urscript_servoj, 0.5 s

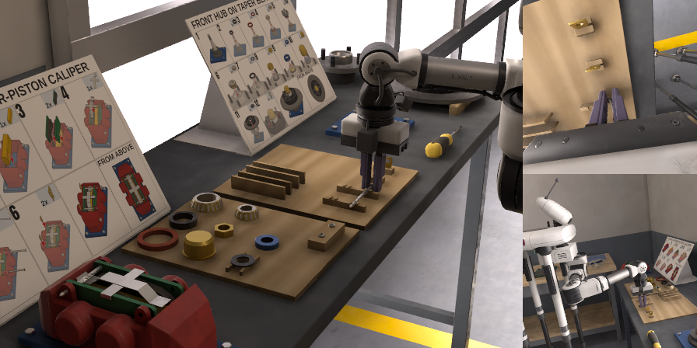R joints 90 91 -84 119 -86 95 -67, 604 -219 908, 0 1 -100, -99 -10 0, 10. Torso joints 610. Base. Camera -45 1046 1536, 53 -75 -40, -82 -58 0
servoj([1.5786, 1.5820, -1.4671, 2.0734, -1.5063, 1.6515, -1.1742])
rq_move(231)
set_torso([0.610])
set_base([0.000, 0.000, 0.0000])

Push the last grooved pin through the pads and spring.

servoj([1.5759, 1.6100, -1.4248, 2.0665, -1.4620, 1.6754, -1.1729])
rq_move(255)
